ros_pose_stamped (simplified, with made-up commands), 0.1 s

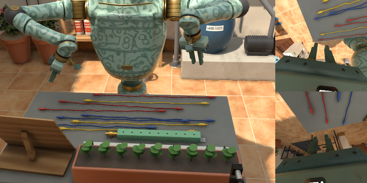R 340 -330 167, -1 -49 -87, 100 1 -1, 24. L 365 341 287, -14 22 -97, -44 -89 -13, 24. Base. Camera 1610 230 993, -81 -10 -57, -10 99 -3
right_pose: {position: {x: 0.3401, y: -0.3299, z: 0.1670}, orientation: {x: 0.680, y: 0.687, z: -0.183, w: 0.178}}
right_gripper: {position: 0.0243}
left_pose: {position: {x: 0.3651, y: 0.3406, z: 0.2873}, orientation: {x: -0.967, y: 0.220, z: 0.095, w: 0.090}}
left_gripper: {position: 0.0239}
base: {forward: 0.0000, left: 0.0000, turn_left: 0.000}

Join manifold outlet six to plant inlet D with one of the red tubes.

right_pose: {position: {x: 0.3434, y: -0.3305, z: 0.1634}, orientation: {x: 0.674, y: 0.687, z: -0.194, w: 0.190}}
left_pose: {position: {x: 0.3647, y: 0.3186, z: 0.2707}, orientation: {x: -0.943, y: 0.287, z: 0.121, w: 0.120}}
